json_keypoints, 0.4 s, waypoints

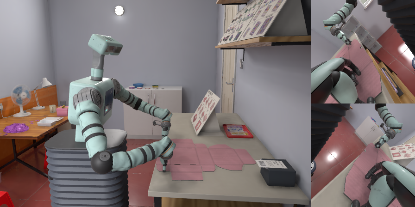R 410 -166 3, 0 12 -99, 3 99 12, 33, tips 13 7 91, 13 70 91, 5 36 62. L 407 149 3, 1 -12 -99, -4 99 -12, 35, tips 13 -6 91, 13 -70 91, 5 -37 63. Base. Camera 432 -1316 573, -5 98 -20, 100 5 -2
{"right": {"points": [409.8, -180.1, 121.8, 408.8, -192.0, -0.6, 410.3, -139.0, 5.9], "thumb": [12.9, 7.2, 91.1], "index": [13.1, 70.0, 91.2], "middle": [5.1, 36.5, 62.4]}, "left": {"points": [406.4, 163.3, 122.1, 406.1, 176.1, -0.3, 408.2, 121.9, 6.2], "thumb": [12.9, -6.1, 91.3], "index": [13.1, -69.9, 91.2], "middle": [5.1, -36.6, 62.5]}, "base": [0.0, 0.0, 0.000]}

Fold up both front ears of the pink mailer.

{"right": {"points": [409.0, -169.9, 152.8, 408.1, -174.5, 31.2, 409.3, -134.3, 36.4], "thumb": [13.3, 8.8, 91.4], "index": [13.2, 70.0, 91.1], "middle": [5.1, 36.5, 62.5]}, "left": {"points": [406.8, 152.8, 153.7, 406.5, 157.7, 32.1, 408.1, 117.4, 37.2], "thumb": [12.1, -10.3, 90.8], "index": [13.2, -70.0, 91.2], "middle": [5.1, -36.7, 62.6]}}
